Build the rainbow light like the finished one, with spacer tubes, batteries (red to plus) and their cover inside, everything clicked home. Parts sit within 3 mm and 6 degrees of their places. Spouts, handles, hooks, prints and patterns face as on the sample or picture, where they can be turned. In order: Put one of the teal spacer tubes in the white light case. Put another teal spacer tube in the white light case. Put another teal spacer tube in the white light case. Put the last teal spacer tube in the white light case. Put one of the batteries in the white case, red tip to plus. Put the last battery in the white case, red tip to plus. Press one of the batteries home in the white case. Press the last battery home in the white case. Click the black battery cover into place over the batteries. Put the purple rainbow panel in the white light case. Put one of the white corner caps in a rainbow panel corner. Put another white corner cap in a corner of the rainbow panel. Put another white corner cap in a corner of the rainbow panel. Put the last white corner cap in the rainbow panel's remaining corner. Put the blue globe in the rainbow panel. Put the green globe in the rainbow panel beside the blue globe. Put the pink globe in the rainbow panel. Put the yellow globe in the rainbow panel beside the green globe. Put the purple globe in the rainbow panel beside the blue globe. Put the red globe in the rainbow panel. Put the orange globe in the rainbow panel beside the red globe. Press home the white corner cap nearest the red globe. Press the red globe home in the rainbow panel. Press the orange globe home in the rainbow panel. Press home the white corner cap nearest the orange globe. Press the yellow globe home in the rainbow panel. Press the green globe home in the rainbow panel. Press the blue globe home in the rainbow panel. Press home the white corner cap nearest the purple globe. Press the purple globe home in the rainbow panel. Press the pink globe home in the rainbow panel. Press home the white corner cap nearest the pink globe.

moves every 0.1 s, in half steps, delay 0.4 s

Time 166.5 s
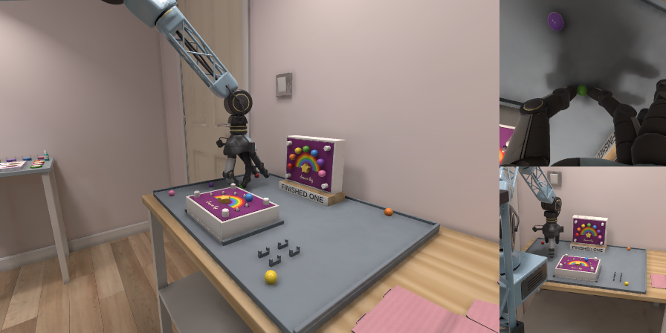C512 R491560453501600501563498578017t500477676i530625657m500518679r470621661e413411420

R500498500t500505499i500493506m500493498r500498501
R500492500i500493505m500494499r500499501
R501478496i500493505
R501464488
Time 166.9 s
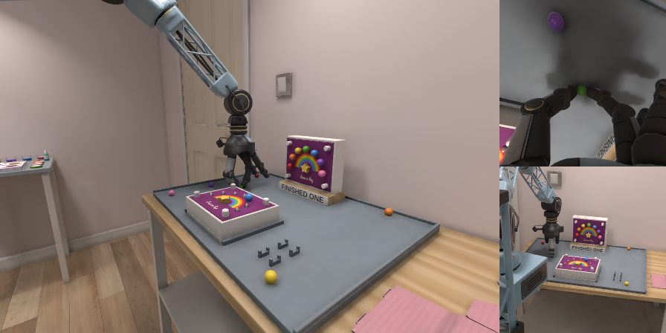C512 R491560453501600501563498578015t500478676i530621660m500516678r470619662e413411420

R502454470e490462488
R505452448i500498502m500493497
R508452426
R512452408
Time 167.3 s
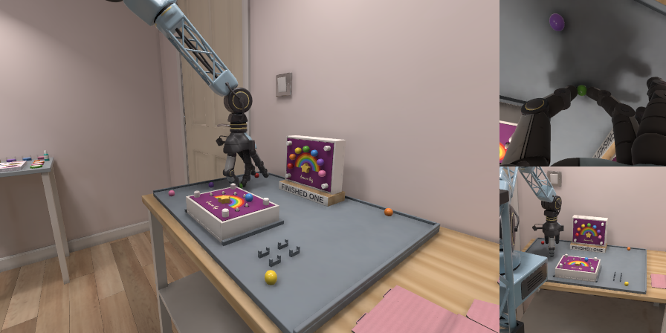C512 R491556452501600502563498578015t500478676i530613666m500517679r470617664e413408419

R512456396
R512462390
R512470388e515456448
R513476390
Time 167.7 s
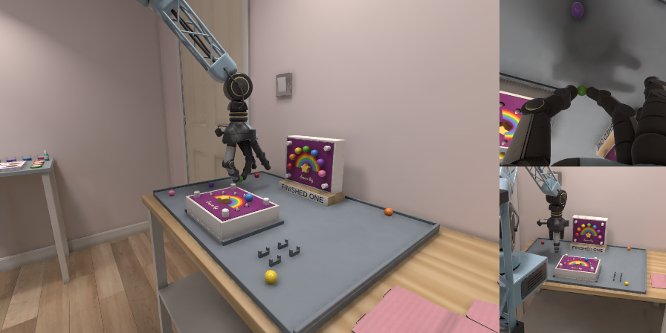C512 R492546438502600502563498578014t500478677i530611668m500516679r470617663e413397412

R511488400
R508498414
R506510434
R505518458
